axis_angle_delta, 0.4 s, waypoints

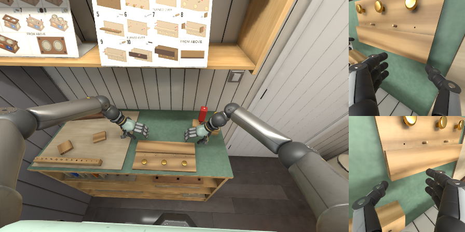R 576 -94 948, 0 50 -87, 1 87 50, 84, tips 0 -52 145, 23 49 146, 0 50 147, -23 50 147. L 583 239 967, -1 -49 -87, -2 87 -49, 83, tips 0 51 145, 23 -50 147, 0 -50 147, -23 -49 146. Base. Head 2 47. Camera 136 4 1641, 68 3 -73, 4 -100 0

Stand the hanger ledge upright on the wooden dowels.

right position: -0.1 0.0 0.0; gripper: 8.4; thumb: 0.0 0.0 0.0; index: 0.0 0.0 0.0; middle: 0.0 -0.1 0.0; ring: 0.0 0.0 0.0
left position: 0.2 0.5 -1.9; rotation: -0.32 -0.52 -0.80 2.9; gripper: 8.3; thumb: 0.0 0.0 0.0; index: 0.0 0.0 0.0; middle: 0.0 0.0 0.0; ring: 0.0 0.0 0.0
base: 0.0 0.0 0.0
head: -0.1 0.0
